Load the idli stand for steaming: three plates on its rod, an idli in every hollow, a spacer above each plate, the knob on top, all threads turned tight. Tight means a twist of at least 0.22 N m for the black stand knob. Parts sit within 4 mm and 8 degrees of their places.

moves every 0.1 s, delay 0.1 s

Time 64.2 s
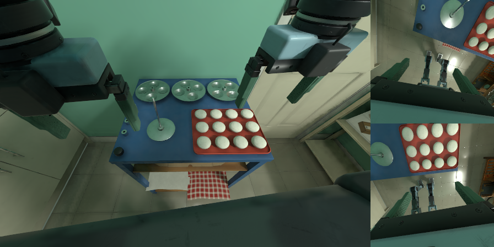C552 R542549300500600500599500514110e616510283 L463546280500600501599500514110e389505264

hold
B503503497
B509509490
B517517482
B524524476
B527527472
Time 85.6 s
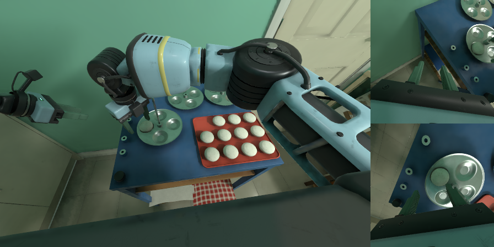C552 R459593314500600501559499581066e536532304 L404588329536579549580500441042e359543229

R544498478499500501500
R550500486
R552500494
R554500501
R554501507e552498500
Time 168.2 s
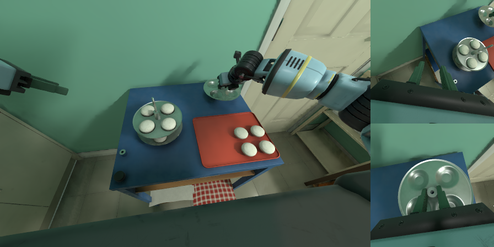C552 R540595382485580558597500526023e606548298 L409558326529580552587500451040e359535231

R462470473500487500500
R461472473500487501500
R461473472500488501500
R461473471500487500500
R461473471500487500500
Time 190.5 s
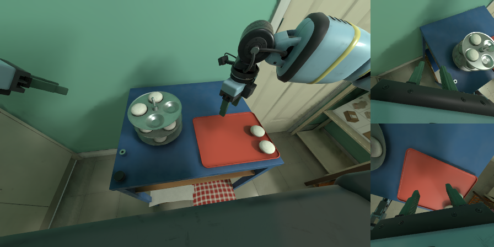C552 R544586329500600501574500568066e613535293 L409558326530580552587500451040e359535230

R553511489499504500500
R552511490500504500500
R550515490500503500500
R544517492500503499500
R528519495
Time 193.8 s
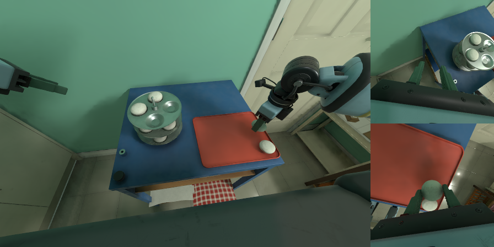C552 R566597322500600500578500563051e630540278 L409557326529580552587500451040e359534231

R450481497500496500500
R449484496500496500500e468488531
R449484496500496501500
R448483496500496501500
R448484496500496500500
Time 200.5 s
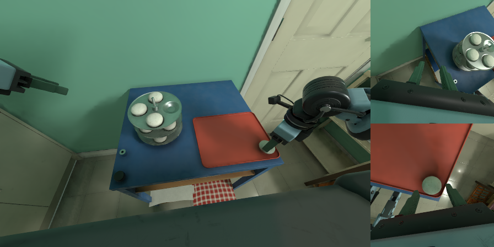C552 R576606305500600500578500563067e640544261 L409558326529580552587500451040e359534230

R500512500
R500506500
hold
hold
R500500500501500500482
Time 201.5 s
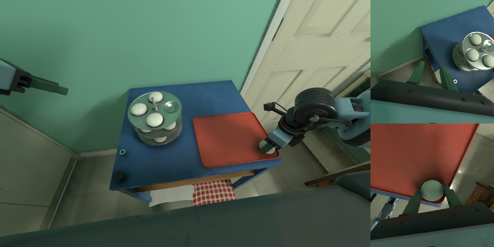C552 R576610305500600501578500563053e640545261 L409558326529580552587500451040e359534230

hold
hold
hold
R500487500500500500496
R497474501
R485468505500499500500e494488514
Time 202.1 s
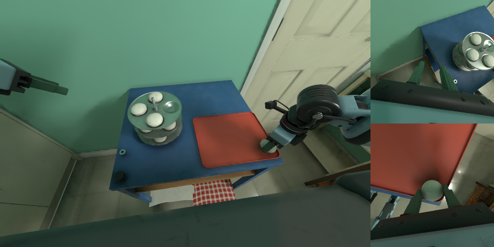C552 R576605305500600501578500563051e640544261 L409558326529580552587500451040e359534230

R471468508499498500500
R460473512499497500500
R454480513500496500500
R453484513500496500500
R453484513500496501500
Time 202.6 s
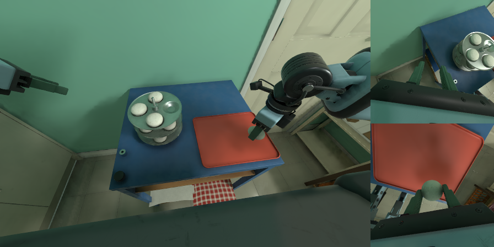C552 R555591310501600500574500567051e627538281 L409558326529580552587500451040e359534230

R453483514500496501500e463489535
R453483514500496500500e459486533
R453483513501496500500e459487529
R452483513501496501500e458489525
R453484513500496501500e456490522
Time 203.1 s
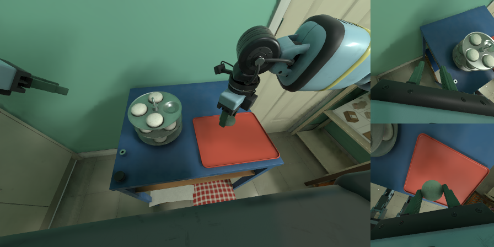C552 R529582318500600500569500573051e604531299 L409558326529580552587500451040e359534230

R454484513500496500500e455490519
R453483513500496500500e454491516
R453483513501496501500e455490512
R453483513501496501500
R454484513500496500500
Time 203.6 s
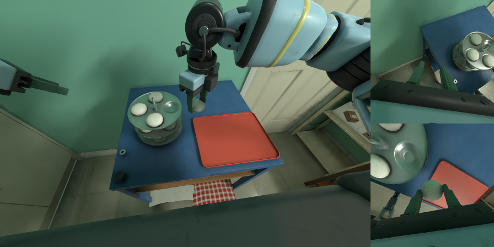C552 R503573324500600500563500578051e578526307 L409558326529580552587500451040e359534230

R456487513500496500500
R460491512501497500500
R474501508501498500500
R489510503
R498509501
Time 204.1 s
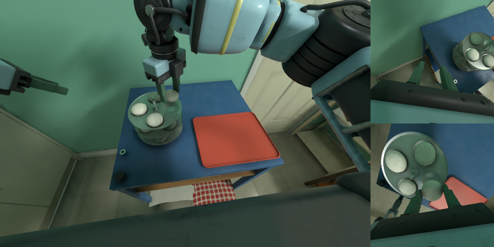C552 R486571329501600500559500581051e560525308 L409558326529580552587500451040e359534230

hold
hold
hold
hold
hold
R501512500
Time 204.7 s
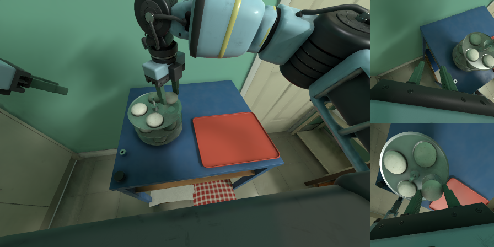C552 R485572329500600500559500581051e559526308 L409558326529580552587500451040e359534230

R500523500
R500524501
R500517501500500500515
R500510500
hold
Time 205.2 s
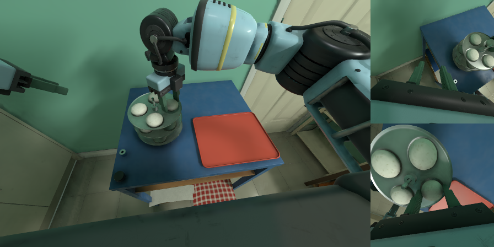C552 R485581329500600500559500581061e560531309 L409558326529580552587500451040e359534230

hold
hold
hold
R500487500 L506508494497499501500
R503475500501500501500e504484498 L514516488493498503500e500499501
R513471504504501504500 L521524482489498505500e504497512
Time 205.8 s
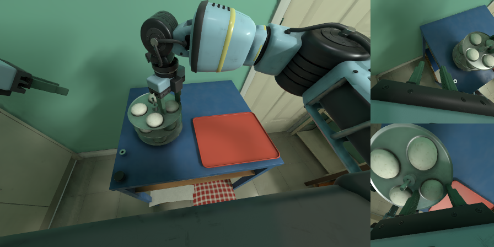C552 R485578329500600500559500581066e561527308 L411560324528582550588500452040e360534231

R526474508506502508500 L526529478486497507500
R537481512509503511500 L529532477485497507500
R542487513511503513500 L529531477485497507500
R543488513511503513500 L528531475485497507500
R544488513511503513500 L527531475485497507500
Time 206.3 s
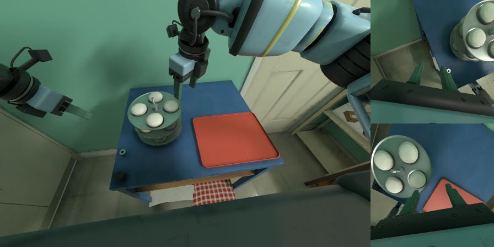C552 R503567335482597516563499578066e590526304 L425577312515595528590499457040e364533243

R544488514511503513500 L527531476485497507500
R543489513510503512500 L527530477486497507500e519500532
R541489512510503511500 L523531480488497506500e519503528
R538489511510503511500 L517530484490498505500e514507522
R528492509507502508500e530507476 L509524490494499502500e508508512
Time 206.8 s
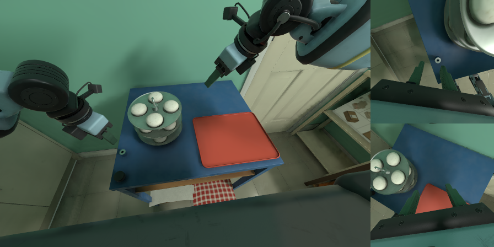C552 R526560342462585536567499574066e618533289 L438594300501600503593500463040e373535259

R518495506504501505500 L504517497e502506504
R508497503 L501509500
R502500500501500501500
R500500500 L500500500
hold
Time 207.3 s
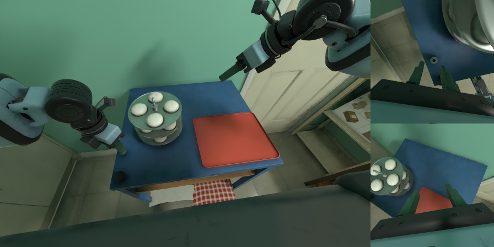C552 R533558344456579542568500573066e623534285 L440600299500600500593500463040e374537260

hold
hold
L502507501
L503515502
L503520501
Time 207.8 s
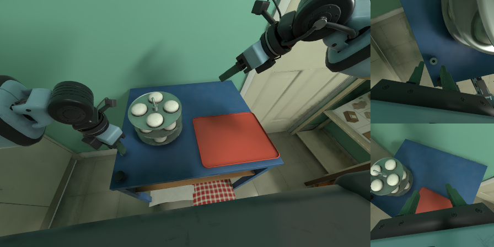C552 R533558344456579542568500573066e623534285 L441604299500600500593500463040e374539261

L502521501
L502518500
L501512500
hold
L500501500
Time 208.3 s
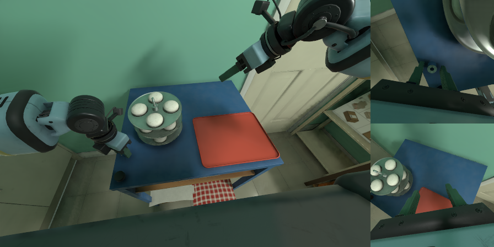C552 R533558344456579542568500573066e623534285 L442611299500600500593500463040e375543262

L500500500500500500460
hold
hold
hold
hold
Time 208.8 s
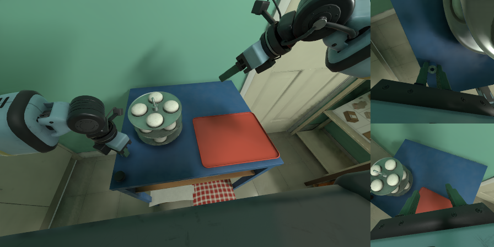C552 R533558344456579542568500573066e623534285 L442611299500600500593500463020e375543262

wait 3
L500487500
L500473502
L503461506e504479503
L506454510e506474505
L508451515
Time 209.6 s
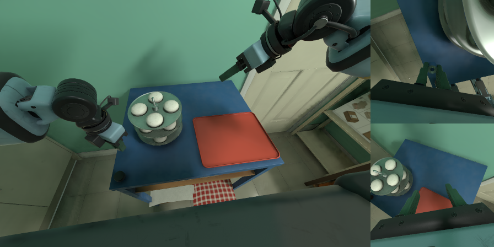C552 R533558344456580542568500573066e623534285 L443595301500600500593500463020e376534263

L511452518
L516456520
L521459522
L527463523e529479520
L531467524e534479521
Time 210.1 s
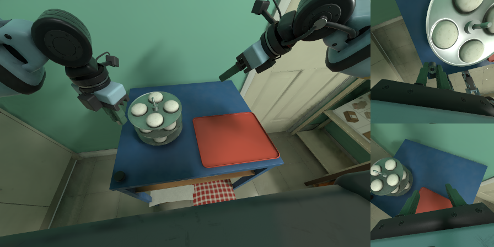C552 R533558344456580542569500573066e623534285 L453572313500600500593500463020e388524272

L532469525
L533471525
L532472524501500500500
L529476521
L520489514
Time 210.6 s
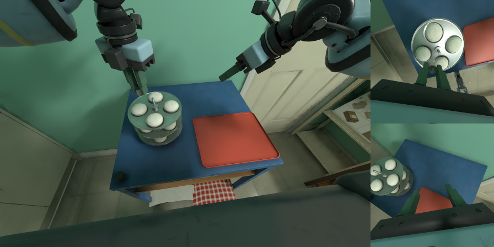C552 R533558344456580542569500573066e623534285 L470556326500600500593500463020e408516282

L511502508
L504505504
hold
hold
hold
hold
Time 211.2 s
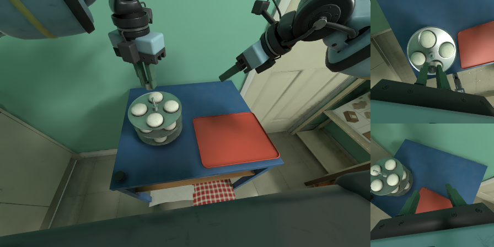C552 R533558344456579542568500573066e623534285 L473557328500600500593500463020e412516283

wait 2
L500512500
L500523500e497506501
L499523500e497506501
L500516500e497507501
L500514500
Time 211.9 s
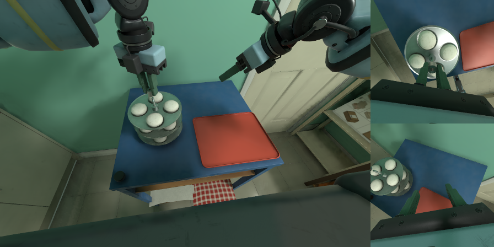C552 R533558344456580542568500573066e623534285 L473564328500600500593500463020e410519284

L500513500
L500512500
L500509500
L500505500
hold
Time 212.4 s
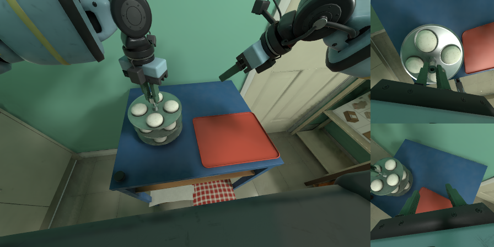C552 R533558344456579542568500573066e623534285 L473571328500600500593500463020e409522284

hold
hold
L500505500
L500509500
L500510500
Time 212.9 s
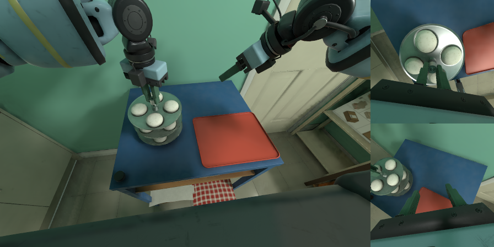C552 R533558344456579542568500573066e623534285 L473573328500600500593500463020e409523284

L500507500
L500504500
L500501500500500500520
hold
hold
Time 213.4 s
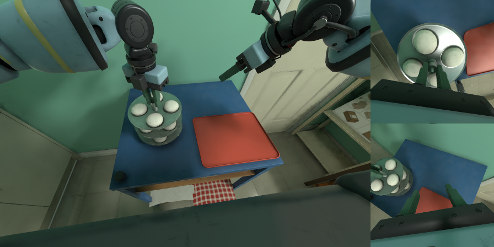C552 R533558344456579542568500573066e623534285 L473575328500600500593500463036e409524285

hold
hold
hold
L500487500
L498477497
L491484484
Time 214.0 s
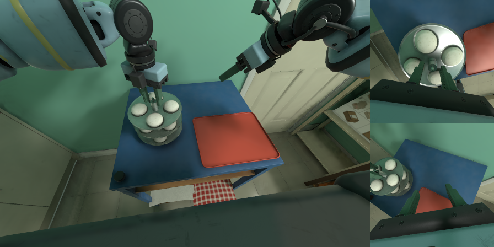C552 R533558344456579542568500573066e623534285 L473570327500600500593500463040e409522284

L482499470500500500512e474495487
L478512462
L477520460
L477524460
L477524460
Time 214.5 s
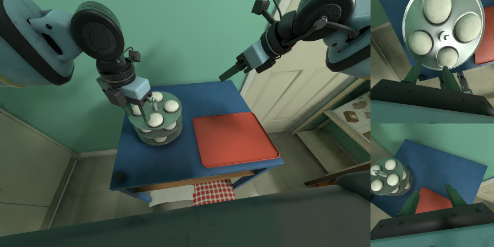C552 R533558344456579542568500573066e623534285 L462576308500600501593500463052e392524275

L477524459e470509478
L477523460
L477523460
L477524461
L480525465
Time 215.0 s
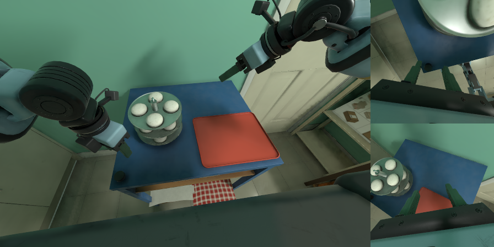C552 R533558344456579542568500573066e623534285 L449590286500600501593500463052e375531261

L483527471
L490524482
L496518493
L499510499
L500503500
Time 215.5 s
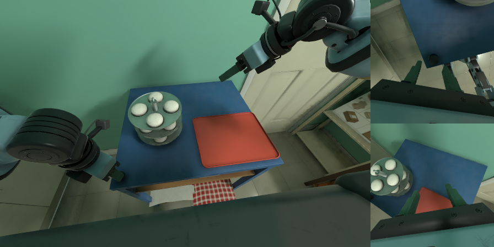C552 R533558344456579542568500573066e623534285 L444601278500600501593500463052e370538255

hold
hold
hold
L501503501500496500500e502498502
L501506501500492500500e503499503
L502509501500488500500
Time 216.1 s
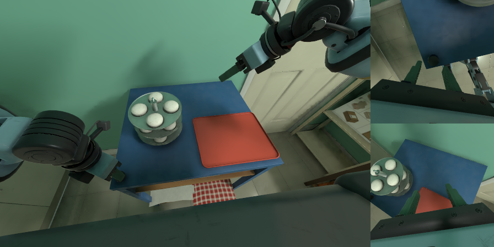C552 R533558344456579542568500573066e623534285 L444602278500600500595500469052e371537256

L502511501500485500500
L502514501500487500500
L502516500500491500500
L501515500500495500500
L500514500
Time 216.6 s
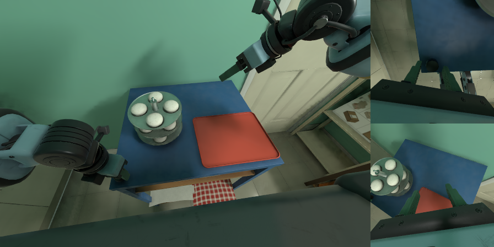C552 R533558344456579542568500573066e623534285 L445609278500600500599500489052e372542258

L500509500
hold
hold
L500500500500500500460
L500500500500500500460
L500500500500500500460
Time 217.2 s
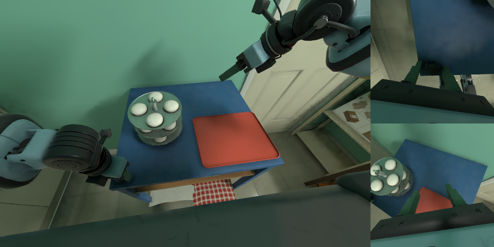C552 R533558344456579542568500573066e623534285 L445612278500600500599500489045e372543258

L500499500500500500462
hold
hold
hold
hold
L500488501
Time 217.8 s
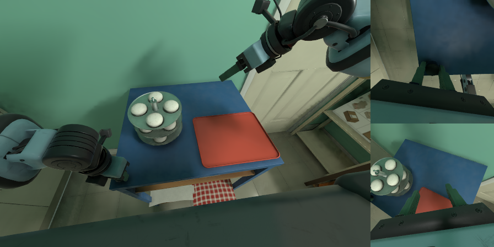C552 R533558344456579542568500573066e623534285 L445612278500600500599500489032e372543258

L501474503500499500500
L504468507500495500500e503480503
L508468513500489500500
L511470519499485500500
L512474521499484500500
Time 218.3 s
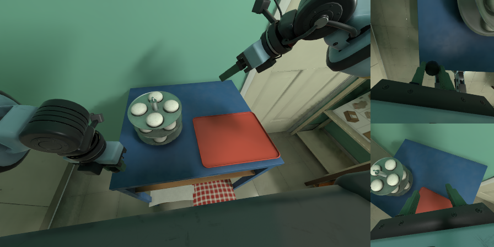C552 R533558344456579542568500573066e623534285 L448595284500600500600500504032e375534261

L513476522500483500500
L513476523501482500500
L512475523500482500500
L513475523500483500500e517482512
L513476523500483500500
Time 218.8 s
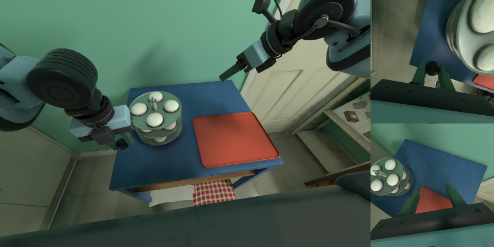C552 R533558344456580542569500573066e623534285 L455582296500600500593500536032e383526268

L513475523501483500500
L512475522501482500500
L512475523500482500500
L512476523500483500500
L513475522500483501500
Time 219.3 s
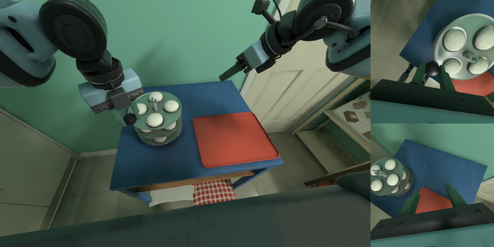C552 R533558344456580542569500573066e623534285 L462568308500600500576500565032e393519274

L513475522501482501500
L513476523501482500500
L513476524500483500500e524485507
L513478523500483500500e526485507
L513482523501483500500e524489506
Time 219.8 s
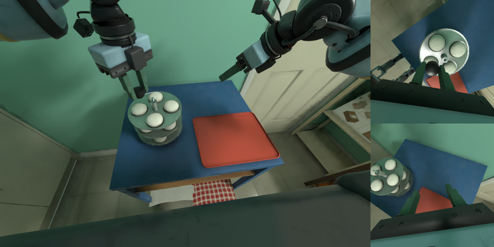C552 R533558344456580542569500573066e623534285 L470555321500600499550501587032e406511279

L512489522501485500500e522495507
L508499515501491500500e515499506
L504507508500496500500
L501507503
hold
